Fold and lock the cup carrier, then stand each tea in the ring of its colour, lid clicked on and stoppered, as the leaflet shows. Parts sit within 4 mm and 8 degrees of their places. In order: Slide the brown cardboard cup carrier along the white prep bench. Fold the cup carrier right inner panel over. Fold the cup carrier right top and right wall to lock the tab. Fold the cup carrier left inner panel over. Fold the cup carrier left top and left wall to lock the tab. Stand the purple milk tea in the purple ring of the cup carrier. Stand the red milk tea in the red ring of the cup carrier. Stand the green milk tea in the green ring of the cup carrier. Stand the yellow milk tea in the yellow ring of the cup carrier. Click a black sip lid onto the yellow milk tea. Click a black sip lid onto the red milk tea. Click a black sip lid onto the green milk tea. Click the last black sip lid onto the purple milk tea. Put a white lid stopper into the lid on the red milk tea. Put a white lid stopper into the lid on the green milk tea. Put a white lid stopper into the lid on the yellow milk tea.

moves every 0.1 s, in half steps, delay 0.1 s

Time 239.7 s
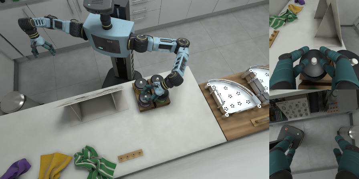C567 R335728421504596473401501487103t519440631i519560632m481560631r481440631e331726493 L509735341424562478473500596028t519522631i519478631m481477631r481522632e572719424

Lt500501500
hold
hold
L500480502
L502458500t500505500i500495500m500495500r500506500
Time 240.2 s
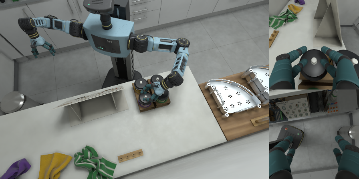C567 R335728421504596473401501487103t519440631i519560632m481560631r481440631e331726493 L509735341424562478473500596033t519525631i519475631m481475631r481525632e572719424

L507424495502496498500t500517500i500483500m500483500r500518500
L514396488503494493500t500517500i500482500m500483500
L525370476504490487500
L532358469504488485500r500506499
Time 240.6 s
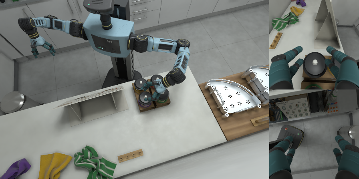C567 R335728421504596473401501487103t519440631i519560632m481560631r481440631e331726493 L510724340426563478471500596063t519540632i519461631m481461631r481539632e572717421

L530372469506488485500
L524398474504490487500i500499500
L516436483503492491500
L509466493501496494500
